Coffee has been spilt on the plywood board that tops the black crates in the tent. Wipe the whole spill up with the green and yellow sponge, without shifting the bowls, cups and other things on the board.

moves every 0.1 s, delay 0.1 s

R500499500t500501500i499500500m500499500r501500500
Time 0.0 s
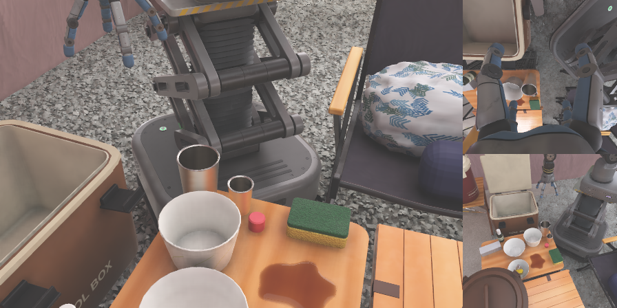C537 R456568409500600499591500541126t500427623i572500623m500572623r428500623e475456446

Rt500502500i499500499m500496501r501500499
Rt500519505m500484504
Rt500525506i498500499m500484504r502500499
Rt500526504i496500500m500484503r504500500
Rt500518502i496500501m500484502r504500501
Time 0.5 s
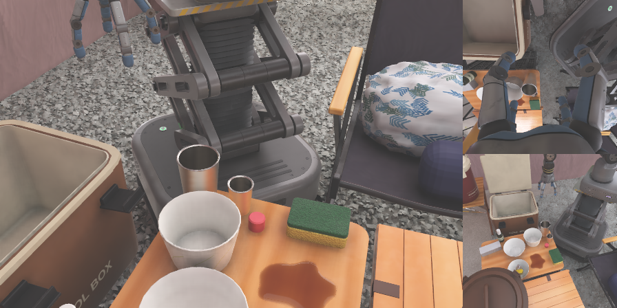C537 R456568409500600500591500541097t500448628i570500623m500558627r430500623e475456446

Rt500512500m500484501
Rt500508499m500484500
Rt500505498i499500500m500484499r501500500
Rt500505498m500484498
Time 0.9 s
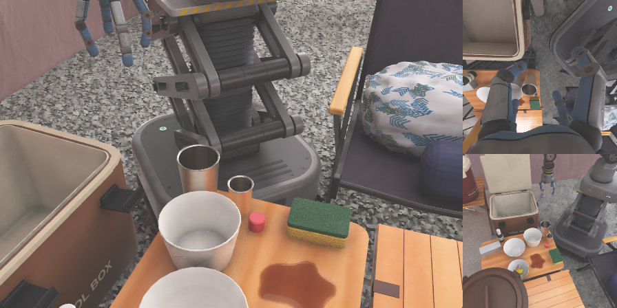C537 R456568409500600500591500541062t500464629i567500623m500540628r433500623e475456446

Rt500507497m500484497
Rt500508496m500485496
Rt500507496m500485495
Rm500485494
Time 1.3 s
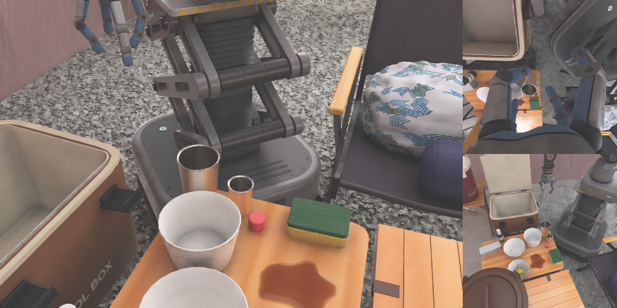C537 R456568409500600500591500541035t500473624i566500623m500521625r434500623e475456446

Rm500486493
R500499501m500487493
Rm500487492
Rm500488491
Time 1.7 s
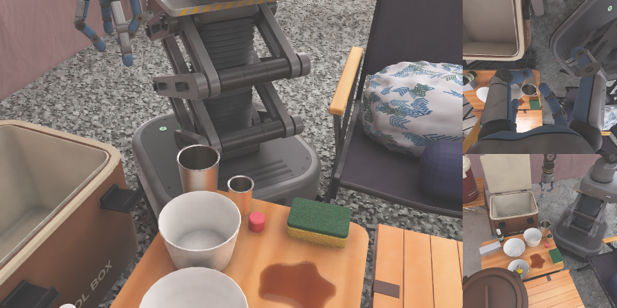C537 R456568409500600500591500541015t500476623i566500623m500504617r434500623e475456446

Rm500488491
Rm500489490
Rm500492491
Rm500495493
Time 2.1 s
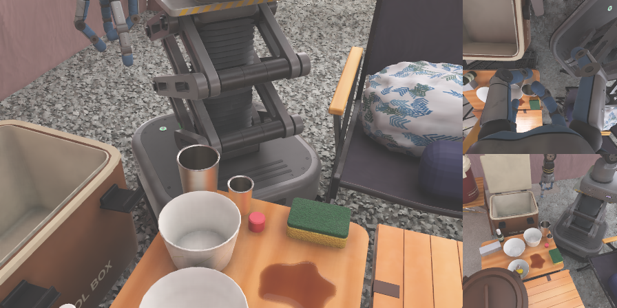C537 R456568409500600500591500541001t500476623i566500623m500490606r434500623e475456446

R499504501e500505501
R499511501t500501499e500512501
R500515501t500503499e500516501
R500512500t500503498e501513501
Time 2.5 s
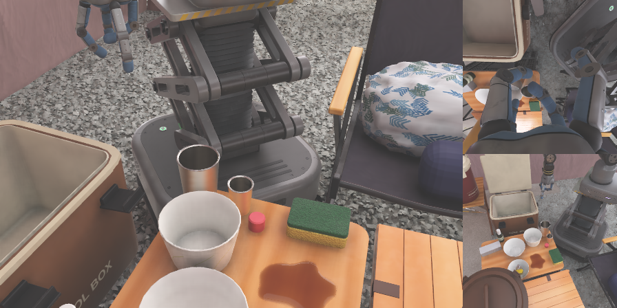C537 R456571409500600500591500541000t500476622i566500623m500487601r434500623e475459446

R500505500t500503498
Rt500503498
Rt500502498
hold
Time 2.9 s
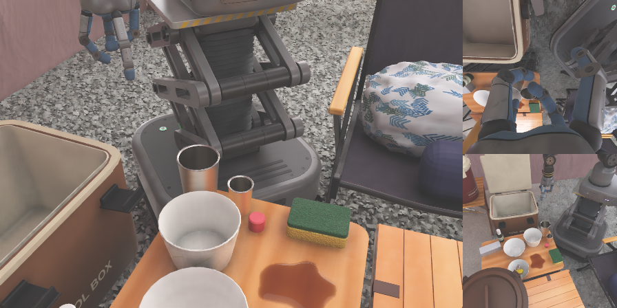C537 R456574409500600499591500541000t500480620i566500623m500487601r434500623e475462446

hold
R512505495502495503500
R524510490504490506500
R530513488505487508500
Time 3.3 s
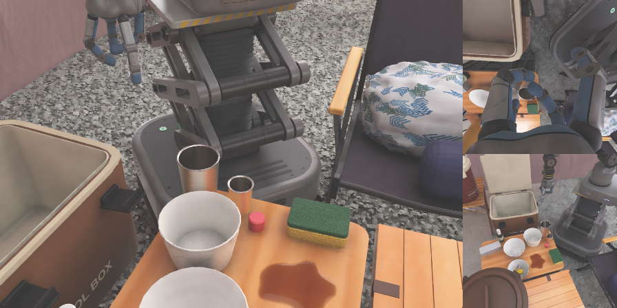C537 R459575408497600502589502546000t500481619i566500623m500487601r434500623e477463445

R530513488504486509500
R530513488503486509500
R532514488502486509500
R533515487501486509500
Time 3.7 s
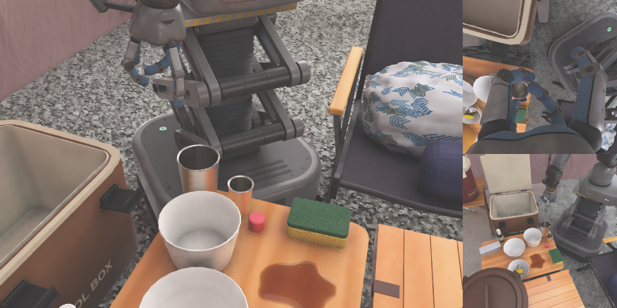C537 R472581402482598506577510563000t500481619i566500623m500487601r434500623e486467436

R533514487499486509500
R533514487497486509500
R534515488496487508500
R535516487494487507500
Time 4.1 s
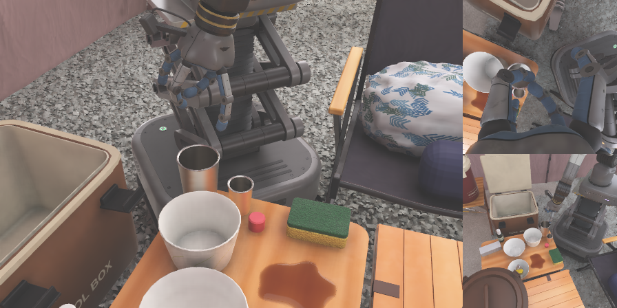C537 R487588396468595499560521578000t500481619i566500623m500487601r434500623e500473430

R535516486493487506500
R536516486492487505500
R537517486491487503500
R538517486490488501500
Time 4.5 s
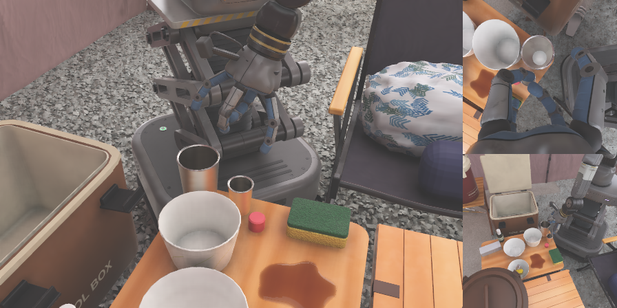C537 R502596390461590482541534585000t500481619i566500623m500487601r434500623e514481427

R538518486489489500500
R539518485488490498500
R540518484488490496500
R540518484488491494500
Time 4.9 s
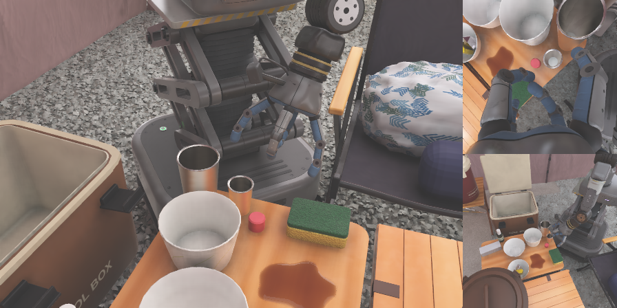C537 R520604383466586462527548584000t500481619i566500623m500487601r434500623e525490427

R538517485488492492500
R533515486490493492500
R527513489493495493500
R515507494496497495500
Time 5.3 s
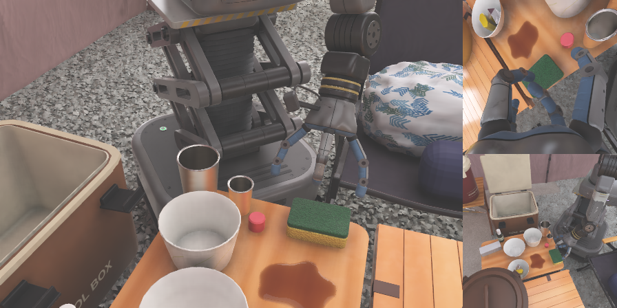C537 R536611376479582446523558578000t500481619i566500623m500487601r434500623e533500428

R505501498
hold
hold
hold
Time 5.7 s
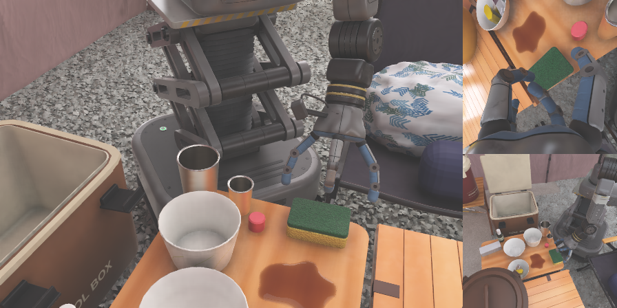C537 R539613375483581444524559577000t500481619i566500623m500487601r434500623e534503428

hold
hold
R498498500
hold
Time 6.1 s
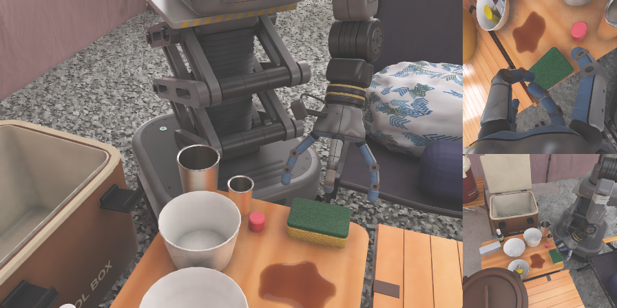C537 R538613375483581444524559577000t500481619i566500623m500487601r434500623e534503428

hold
hold
R499510499
R498522498
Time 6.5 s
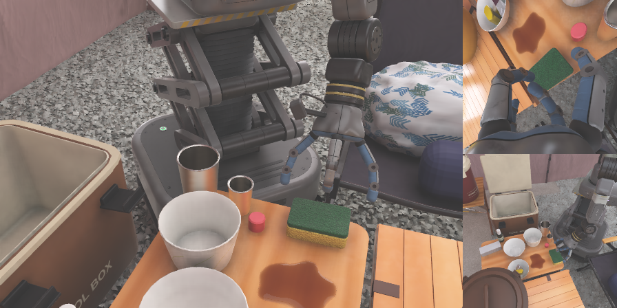C537 R538613375483581444524559577000t500481619i566500623m500487601r434500623e534503428

R498527498
R499526499
R499520499
R499513499
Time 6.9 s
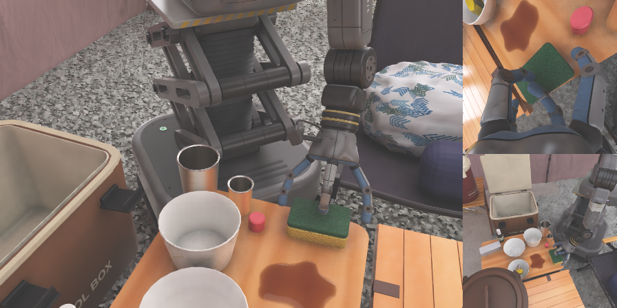C537 R538625374483581444524559577000t500481619i566500623m500487601r434500623e534513427

R499506500
hold
R499500500500501500500
hold
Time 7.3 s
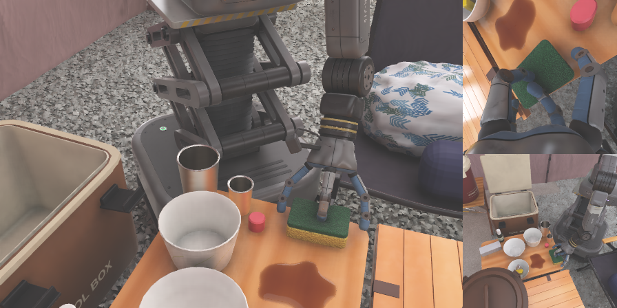C537 R538627374483581444524559577000t500480619i566500623m500486600r434500623e534517426

hold
Ri494500500r506500500
Ri488500502r512500502
Ri488500502r512500502
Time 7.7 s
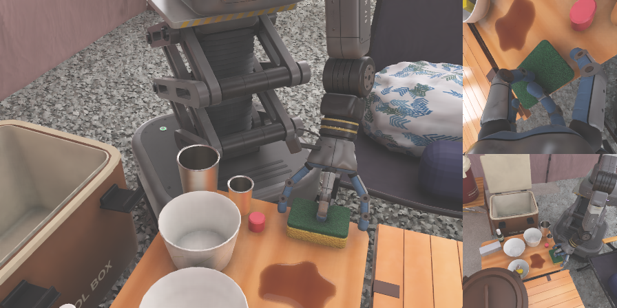C537 R538627374482581444524559577000t500480619i563500624m500486600r437500623e534517426

Ri489500501r511500501
Ri492500500r508500500
Ri493500499r506500499
Rt500498501i493500499r505500498
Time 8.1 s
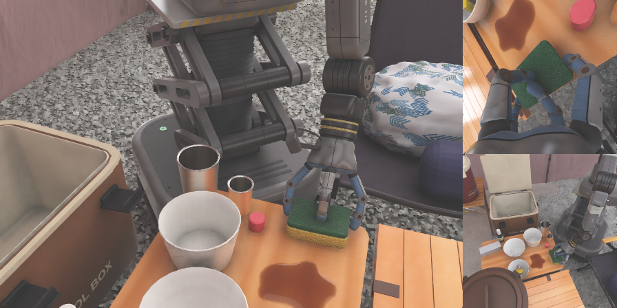C537 R537627374482581444524559577000t500481619i553500625m500486600r450500625e534517426

Rt500494505i493500499r505500499
Rr504500499
Ri494500499
Rt500496502
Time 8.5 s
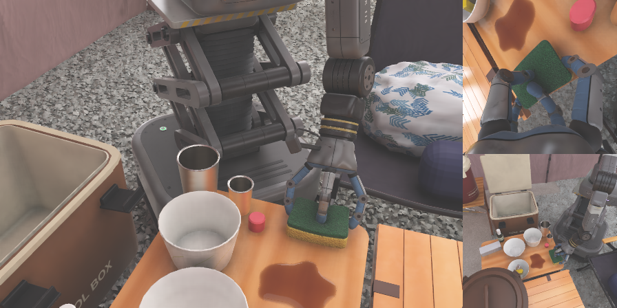C537 R537627374482581444524559577000t500479622i550500624m500486599r453500623e534518426

hold
R499498500i496500500
R498489496
R496481489
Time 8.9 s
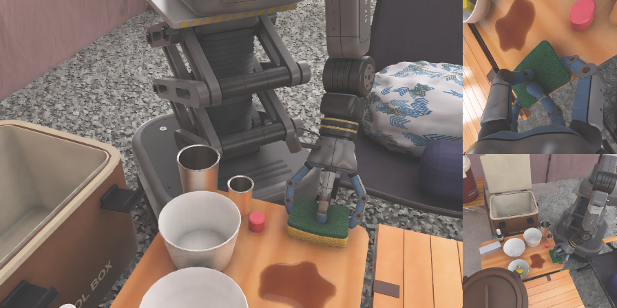C537 R537627373482581444524559577000t500478622i549500623m500486599r453500623e534517426

R491484476
R487492466
R486497461
R486498460
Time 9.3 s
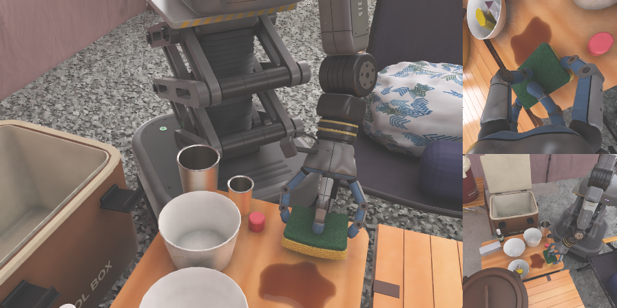C537 R533622362482581444524559577000t500476623i549500623m500486599r453500623e529515424

R486498459
R486499461500501500500
R488504467
R492507476
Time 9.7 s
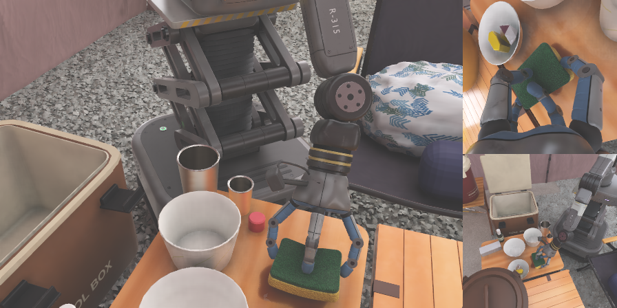C537 R527622345482581445526558577000t500476623i549500623m500486600r453500623e521524421

R496505488
R498501496
hold
R500498500
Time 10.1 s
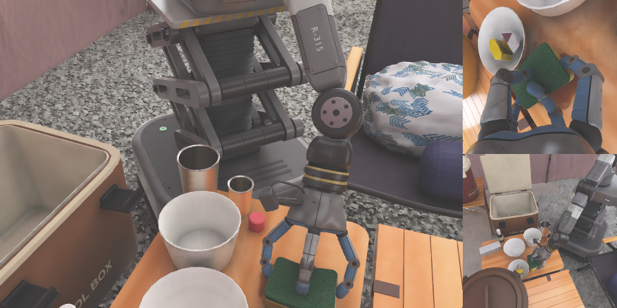C537 R526624340482581444525558577000t500476623i549500623m500486600r453500623e518535422

hold
hold
hold
R501498501
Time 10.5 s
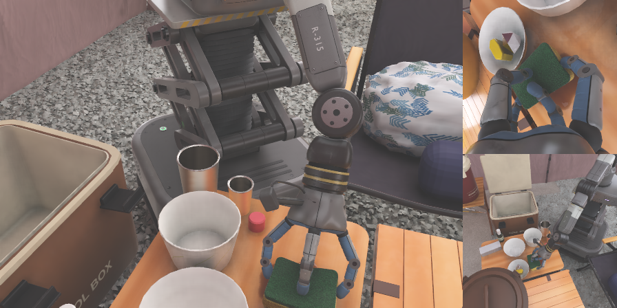C537 R526624340482581444525559577000t500476623i549500623m500486600r453500623e518535422

hold
hold
hold
R498504501
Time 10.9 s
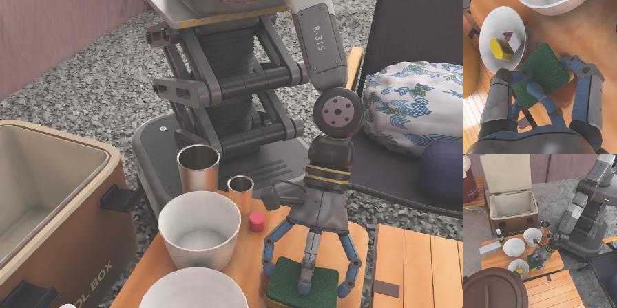C537 R526624340482581444525559577000t500476623i549500623m500486600r453500623e519535422

R498508502
R498508501
R498505501
R494503504
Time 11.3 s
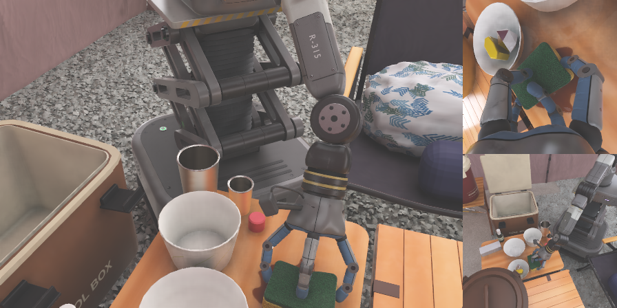C537 R526627340482581444525559577000t500476623i549500623m500486600r453500623e518538423

R489501507
R486500509
R486500511
R491500513
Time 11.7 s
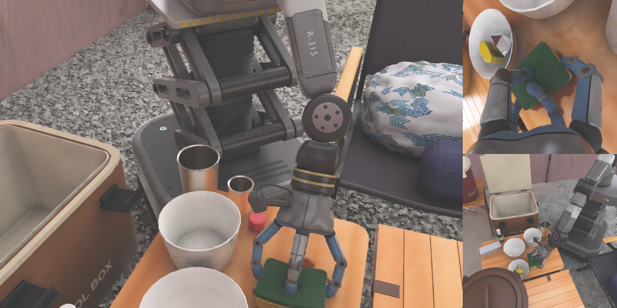C537 R522627342482581444525559577000t500475623i548500623m500486599r452500623e517534421

R497500515
R500500520
R501500524
R501500522
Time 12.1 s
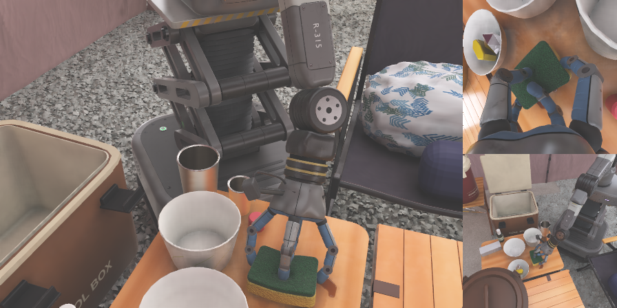C537 R521627349482581444525559577000t500475623i548500623m500486599r452500623e518527420

R502500517
R506500510
R512500504
R518500501
